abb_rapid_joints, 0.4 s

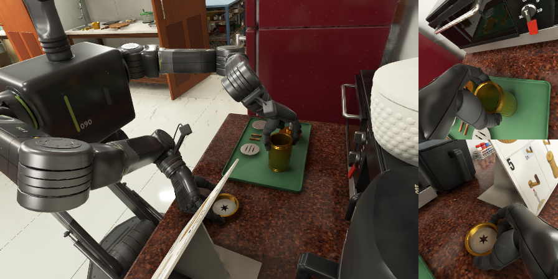R joints 99 8 -120 115 -145 100 15, 490 -7 15, 66 36 -65, 48 -88 0, 46, tips 15 4 125, 15 87 125, 6 44 65, -10 41 58, -21 40 52. L joints 89 34 -78 95 49 -110 101, 563 209 87, -1 0 -100, -65 -76 0, 58, tips 15 -11 124, 24 -83 125, 7 -83 125, -10 -42 56, -22 -42 51. Torso joints 235. Base. Camera 736 -359 513, -48 67 -57, 85 52 -10
T_ROB_R: MoveAbsJ [99.4,7.5,-119.9,114.5,-144.9,100.2,15.0], vmax, fine, tool0;
T_ROB_R: g_MoveTo 46.2;
T_ROB_R: Set_thumb [15.2,4.4,124.6];
T_ROB_R: Set_index [15.2,87.4,125.4];
T_ROB_R: Set_middle [6.0,43.9,65.0];
T_ROB_R: Set_ring [-9.6,40.7,57.6];
T_ROB_R: Set_little [-21.2,40.0,52.5];
T_ROB_L: MoveAbsJ [88.9,33.7,-77.8,95.3,48.8,-109.6,101.0], vmax, fine, tool0;
T_ROB_L: g_MoveTo 57.6;
T_ROB_L: Set_thumb [15.3,-10.5,124.4];
T_ROB_L: Set_index [23.8,-82.9,125.3];
T_ROB_L: Set_middle [6.6,-83.3,125.2];
T_ROB_L: Set_ring [-10.0,-42.1,56.1];
T_ROB_L: Set_little [-21.9,-41.7,50.7];
Set_torso [235.4];
Set_base [0.0,0.0,0.0];

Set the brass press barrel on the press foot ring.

T_ROB_R: MoveAbsJ [99.5,7.6,-119.8,114.7,-144.8,100.3,15.0], vmax, fine, tool0;
T_ROB_R: g_MoveTo 31.4;
T_ROB_R: Set_thumb [15.7,13.4,124.8];
T_ROB_R: Set_index [16.0,77.1,125.4];
T_ROB_R: Set_middle [6.0,44.8,62.3];
T_ROB_R: Set_ring [-10.6,41.9,56.4];
T_ROB_R: Set_little [-21.2,41.2,51.3];
T_ROB_L: MoveAbsJ [98.1,30.0,-84.2,94.3,57.6,-111.7,108.1], vmax, fine, tool0;
T_ROB_L: g_MoveTo 42.6;
T_ROB_L: Set_thumb [16.2,-28.4,122.4];
T_ROB_L: Set_index [22.9,-74.1,124.6];
T_ROB_L: Set_middle [6.5,-73.7,123.5];
T_ROB_L: Set_ring [-10.1,-42.3,56.0];
T_ROB_L: Set_little [-21.5,-41.7,50.5];
Set_torso [234.6];
Set_base [0.1,0.0,0.0];
